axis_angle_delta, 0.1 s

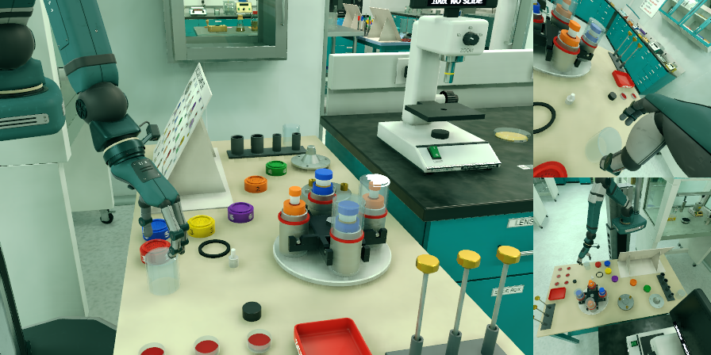R 234 -476 92, 0 0 -100, 32 -95 0, 68, tips 15 5 124, 21 88 125, 4 88 125. Base. Camera 66 -1152 485, 43 81 -39, 88 -47 0

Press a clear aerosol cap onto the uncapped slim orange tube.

position: -0.2 0.0 -0.1; rotation: 0.70 0.15 -0.70 0.2; gripper: 6.9; thumb: 0.0 0.0 0.0; index: 0.0 0.0 0.0; middle: 0.0 0.0 0.0
base: 0.0 0.0 0.0
